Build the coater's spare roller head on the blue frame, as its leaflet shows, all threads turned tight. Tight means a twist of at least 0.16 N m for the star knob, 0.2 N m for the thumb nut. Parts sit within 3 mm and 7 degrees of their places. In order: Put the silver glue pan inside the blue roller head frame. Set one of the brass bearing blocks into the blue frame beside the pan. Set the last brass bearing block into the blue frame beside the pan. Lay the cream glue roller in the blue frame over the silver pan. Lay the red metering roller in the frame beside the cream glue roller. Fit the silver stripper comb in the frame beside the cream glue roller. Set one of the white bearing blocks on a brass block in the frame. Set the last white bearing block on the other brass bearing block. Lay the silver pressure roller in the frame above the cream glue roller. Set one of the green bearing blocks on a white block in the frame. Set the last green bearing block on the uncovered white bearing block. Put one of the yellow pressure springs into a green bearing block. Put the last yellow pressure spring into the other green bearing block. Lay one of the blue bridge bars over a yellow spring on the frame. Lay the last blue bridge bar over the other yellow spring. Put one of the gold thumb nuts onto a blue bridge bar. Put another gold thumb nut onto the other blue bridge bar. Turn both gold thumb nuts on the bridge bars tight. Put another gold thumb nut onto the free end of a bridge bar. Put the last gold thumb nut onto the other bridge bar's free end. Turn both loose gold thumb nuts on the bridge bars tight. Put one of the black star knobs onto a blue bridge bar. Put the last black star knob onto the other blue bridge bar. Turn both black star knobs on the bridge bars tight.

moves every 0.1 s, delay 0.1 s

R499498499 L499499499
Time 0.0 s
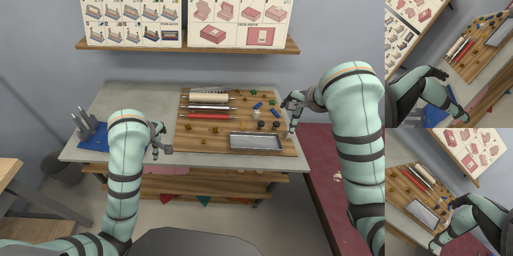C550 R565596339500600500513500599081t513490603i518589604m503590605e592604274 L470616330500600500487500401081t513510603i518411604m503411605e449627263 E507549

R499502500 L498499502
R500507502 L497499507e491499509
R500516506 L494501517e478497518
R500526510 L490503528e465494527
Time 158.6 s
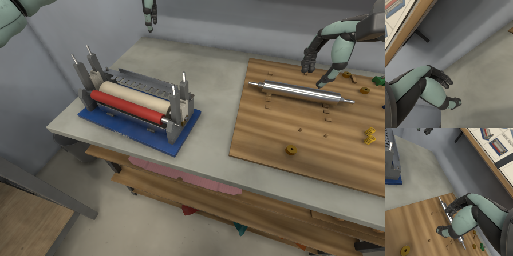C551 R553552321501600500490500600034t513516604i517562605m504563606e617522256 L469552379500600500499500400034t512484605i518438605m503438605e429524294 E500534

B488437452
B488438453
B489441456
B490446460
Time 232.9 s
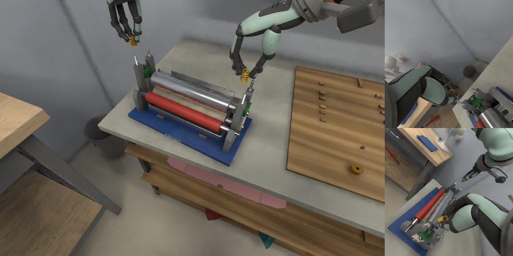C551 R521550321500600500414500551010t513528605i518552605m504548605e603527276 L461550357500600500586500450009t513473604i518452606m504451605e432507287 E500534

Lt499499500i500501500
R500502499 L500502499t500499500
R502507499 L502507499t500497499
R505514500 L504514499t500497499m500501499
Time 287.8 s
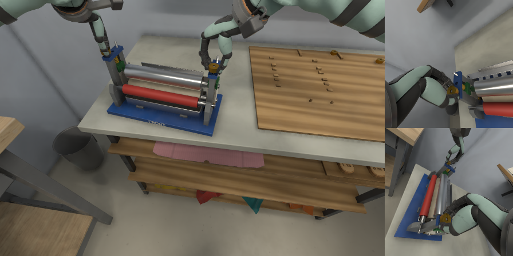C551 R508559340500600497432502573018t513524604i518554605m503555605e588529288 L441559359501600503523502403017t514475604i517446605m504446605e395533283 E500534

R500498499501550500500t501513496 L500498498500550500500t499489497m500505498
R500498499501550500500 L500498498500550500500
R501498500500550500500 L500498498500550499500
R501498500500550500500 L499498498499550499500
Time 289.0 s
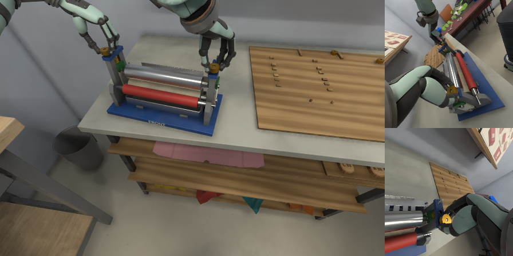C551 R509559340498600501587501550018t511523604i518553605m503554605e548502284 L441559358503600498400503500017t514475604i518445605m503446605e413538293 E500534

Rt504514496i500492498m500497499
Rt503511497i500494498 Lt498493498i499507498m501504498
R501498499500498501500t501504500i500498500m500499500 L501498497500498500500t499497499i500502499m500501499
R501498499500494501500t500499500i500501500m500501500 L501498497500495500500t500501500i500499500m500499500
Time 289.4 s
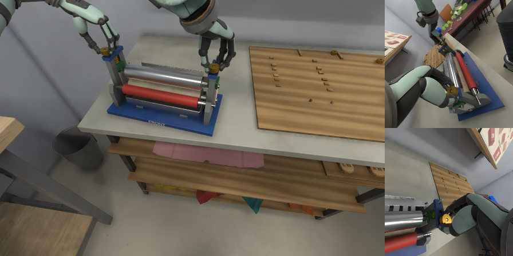C551 R508559341499600501587501549018t511523604i518553605m503554605e548503284 L441559358503600498400503500017t514475604i518446605m503446605e413538293 E500534

R501497499500486500500t500499500i499502500 L501497498500486500500i500498500m500499500
R501497498500476500500t500498500i500502500m500502500 L501497498500475500500t500502500i500498500m500498500
R501497498500463500500t500498500i500503500m500503500 L501497497500463500500t500502500i500498500m500498500
R501498498500453500500t500496500i500504500m500504500 L501496498500453500500t500504500i500496500m500496500
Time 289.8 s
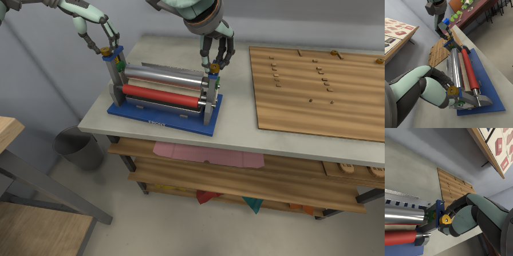C551 R509559340498600500574501567021t511521605i518555605m503555605e555503284 L441559358503600498402502478021t513477604i518443605m503443605e405542290 E500534

R501497498500449501500 L502496499500449500500t500503500
R501497498500449501500i500504500m500503500 L502497499501448499500
R502498498500449501500t501499500 L502497499501449499500t500502500
R501499499500448500500t501500500 L502497499500449499500
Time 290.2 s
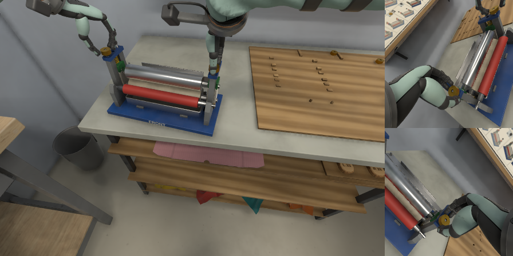C551 R508558340499600499509502600029t511518604i518559605m503559605e576513287 L441558359503600500444502417028t513480604i518440605m503440605e391541281 E500534

R501499499500448500500i500501500 L502498499500449500500
R502499499499448501500t501500500 L501499499500449500500
R501500499499448501500 L501499499500448500500t500501501
R501500499499449501500 L501499500500448500500
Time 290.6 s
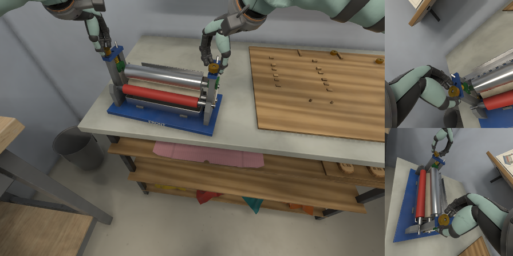C551 R508558340501600498436502576031t512518604i518560605m503561605e587528288 L441558359502600502518502402029t513481604i518439605m503439605e394533282 E500534

R501501498500449501500 L501500500500448500500
R500501498500450501500 L500500499500450500500
R500500498500458500500 L500499498500458501500
R500500498501468500500 L500498498500469501500
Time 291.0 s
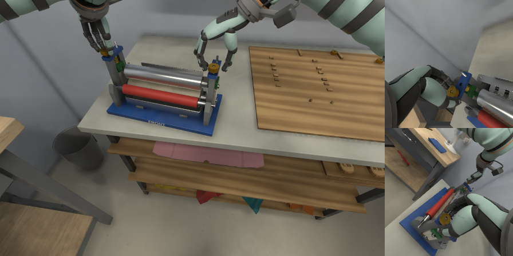C551 R509559340501600498400502510031t513518604i518561605m503561605e581537292 L441559359500600503582502443030t513482605i518439605m503439605e409523288 E500534

R499499498501483500500 L500498498500483500500
R499498498500495500500
hold
hold
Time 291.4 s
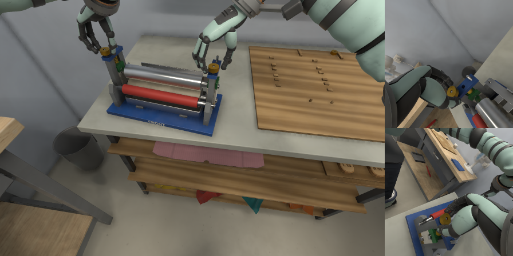C551 R509559340501600499402501479031t513518604i518561605m503561605e574538295 L441559359498600503595502469030t513482605i518439605m503439605e418519290 E500534

R500499499500501499500t500503500i500497500m500498500 L501498498500501500500t500496500i500502500m500503500
R500499499500503499500t500509500i500495500m500492500 L501498498500502500500t500494500i500508500m500505500
R500499499500506500500t500508500i500495500m500490500 L500499499500505500500t500494500i500510500m500505500
R500498498500509500500t500505500i500495500m500495500 L500499498500510500500t499494500i500505500m500505500
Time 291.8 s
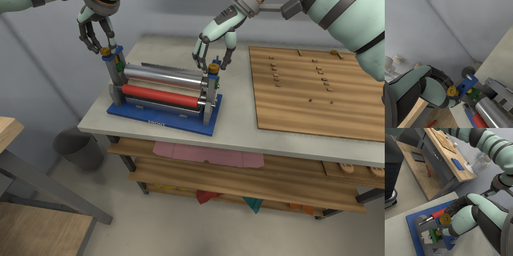C551 R509559340502600498402502481026t513520605i518558605m503558605e574538295 L441559359498600503595502468025t513479605i518442605m503442605e418519290 E500534

R500498498500518500500t500499500m501500500 L500498498500519500500t499500500i499500500m500505500
R500499499501529500500t501505498i500497499m500499499 L500499498500529500500t500497499i499504499m500501500
R501498499501539500500t502511497i500495498m500496498 L500499497500538500500t500491497i499508498m501502499
R501498499500546500500t502514496i499493498m500495498 L501498498500546500500t501486496i500510497m501503498
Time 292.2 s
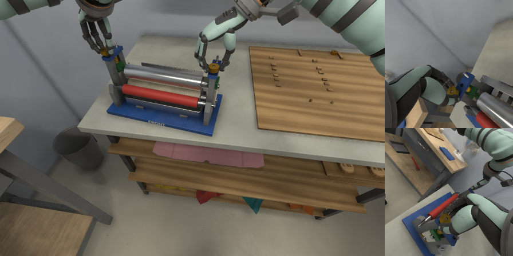C551 R508559340502600498400502509020t512522605i518555606m504555606e581538293 L441559359499600503582503442020t513478605i518445606m503446606e410523288 E500534

R500498499500549500500i499492498m500494498 L500498498500549500500i500511497e465522486
R500498499500550501500 L500498498500550499500t500488496m500504498
R500498500500550501500t501513496 L500498498500550499500
R500498500500550500500 L500498498500550500500
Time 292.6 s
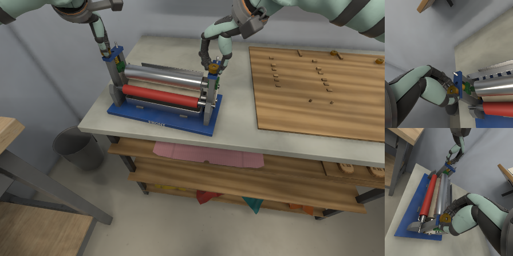C551 R508560340500600497432502573018t513524604i518554605m503554605e588529288 L441559359501600502523502403017t514475604i518446606m504445605e394532282 E500534

R500498500500550500500 L500498498500550500500
R500498500501550500500 L500498498500549499500
R501498500501550500500 L500498498500550499500
R501498500500550500500 L500498498499550499500
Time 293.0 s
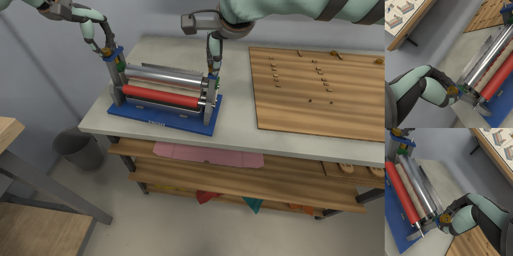C551 R508560340499600498501502600017t513524604i518554605m503553605e578515287 L441559359502600501450502414017t514475604i519446606m503445605e390540280 E500534

R501498500500550500500 L500498499499550500500
R501498499500549500500 L500498498500548500500
R501498499500541500500 L501498498500540500500
R501497499500530500500 L501497498500530500500
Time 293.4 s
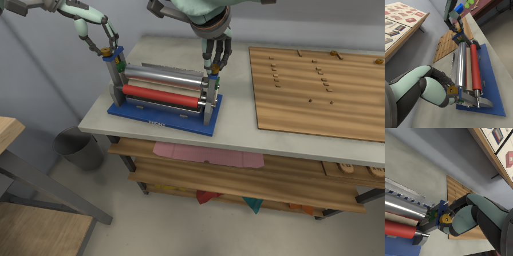C551 R509560341498600500569502572017t512523604i518553605m503553605e558504285 L441559359503600499404503471017t514474604i519446606m503445605e402542289 E500534

R501497499500516500500 L501497498500517501500
hold
L501498497t499490497i499511496
L501498497
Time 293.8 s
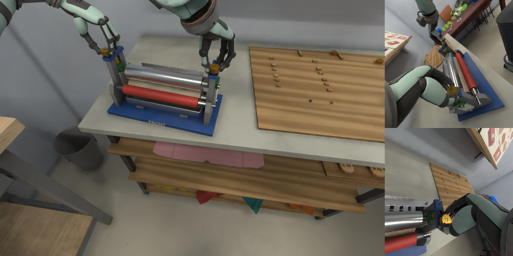C551 R509560341498600501587501550017t511523604i518553605m503553605e549502284 L441559359503600497400503501017t514475604i519446606m503445605e414538294 E500534

hold
Rt503511497i500497499m500497499 Lt499492498i499508498m500504499
R501498499499498500500t501504500i500499500m500499500 L501497497500497500500t500497499i500503499m500501499
R501498499499495500500t500499500i500501500m500501500 L501497497500494500500t500501500i500499500m500499500
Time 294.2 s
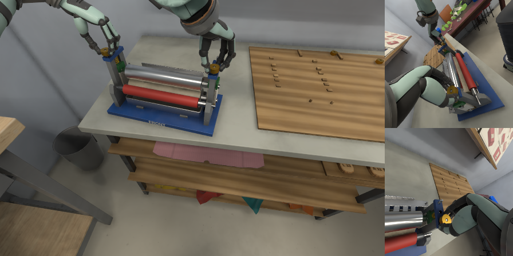C551 R509560341498600501587501550018t511523604i518553605m503553605e549502284 L441559359503600498400503501017t514475604i519446605m503445605e414538293 E500534

R500498498499486501500t500499500m500502500 L501497497500485500500i500499500m500498500
R500498498499475501500t500499500i500503500m500503500 L501497497500475500500t500502500i500498500m500498500
R500498498499463501500t500498500i500503500m500503500 L501496498500463501500t500502500i500498500m500498500
R501498498499454500500t500496500i500506500m500506500 L502496498500453500500t500505500i500494500m500496500
